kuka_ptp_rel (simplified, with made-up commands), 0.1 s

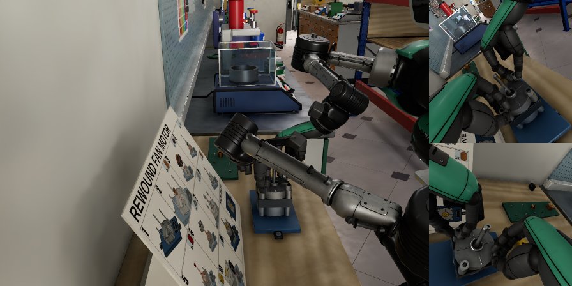R joints 111 27 -97 125 63 -104 141, 434 -28 953, 16 16 -97, 75 -66 2, 3, tips 15 38 124, 24 55 125, 5 56 125, -10 41 56, -22 41 51. L joints 84 36 -69 84 118 -78 -55, 495 33 952, -14 -16 -98, 18 97 -18, 3, tips 16 -38 124, 24 -55 125, 6 -57 125, -9 -40 57, -21 -41 52. Torso joints 211. Base. Camera 573 762 1363, 3 -92 -39, -100 -2 -3

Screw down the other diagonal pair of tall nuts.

R: PTP_REL {A1 0.01, A2 -0.02, A3 -0.03, A4 -0.09, A5 0.00, A6 0.05, A7 -0.06}
R: GRIP(0.0)
R: SET_thumb({thumb_x -0.3, thumb_y 0.9, thumb_z -0.9})
R: SET_ring({ring_x 0.4, ring_y 1.6, ring_z -0.7})
L: PTP_REL {A1 0.00, A2 -0.05, A3 0.00, A4 -0.13, A5 0.01, A6 -0.05, A7 -0.06}
L: GRIP(0.0)
